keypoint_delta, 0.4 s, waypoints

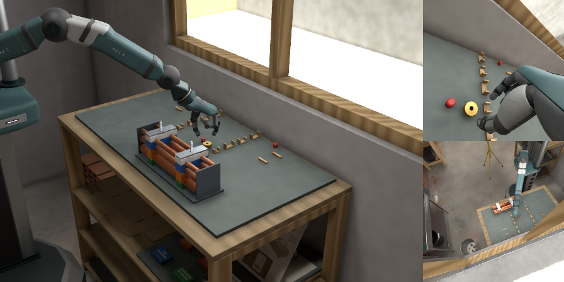R -22 774 1501, 1 100 4, 100 -1 2, 23, tips 16 20 124, 16 72 125, 6 43 73. Base. Camera 853, 0 47 88, 100 1 0

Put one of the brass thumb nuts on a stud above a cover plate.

R504515522493500486502501494t500498500i500504500m500500501
